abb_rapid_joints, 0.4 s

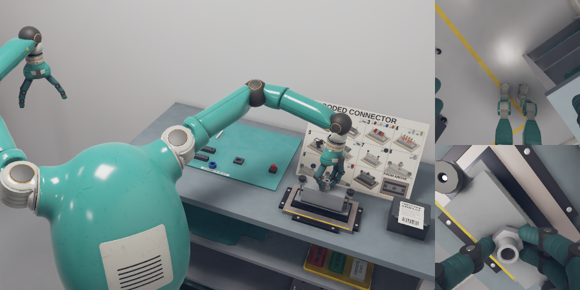R joints 133 98 79 81 69 84 115, -140 -692 119, 0 1 -100, 3 -100 -1, 22, tips 0 -21 145, 12 19 146, -12 18 146. L joints 129 45 -75 64 -71 108 -40, 552 98 273, 0 0 -100, 0 -100 0, 126, tips 0 75 145, 12 -74 147, -12 -74 147. Torso joints 434. Base. Camera -999 208 1031, 73 -40 -55, -46 -89 4
T_ROB_R: MoveAbsJ [133.3,98.4,79.4,80.6,68.7,84.2,114.7], vmax, fine, tool0;
T_ROB_R: g_MoveTo 22.2;
T_ROB_R: Set_thumb [0.0,-20.7,144.9];
T_ROB_R: Set_index [11.5,18.6,146.3];
T_ROB_R: Set_middle [-11.5,18.5,145.7];
T_ROB_L: MoveAbsJ [129.3,45.3,-75.0,63.8,-71.3,107.9,-39.6], vmax, fine, tool0;
T_ROB_L: g_MoveTo 126.1;
T_ROB_L: Set_thumb [0.0,75.1,145.4];
T_ROB_L: Set_index [11.5,-74.1,146.5];
T_ROB_L: Set_middle [-11.5,-74.1,146.5];
Set_torso [434.1];
Set_base [0.0,0.0,0.0];

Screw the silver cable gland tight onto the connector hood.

T_ROB_R: MoveAbsJ [130.4,98.7,81.5,79.8,68.9,85.3,163.8], vmax, fine, tool0;
T_ROB_R: g_MoveTo 9.7;
T_ROB_R: Set_thumb [0.0,-22.0,144.9];
T_ROB_R: Set_index [11.5,19.5,146.2];
T_ROB_R: Set_middle [-11.5,19.5,145.6];
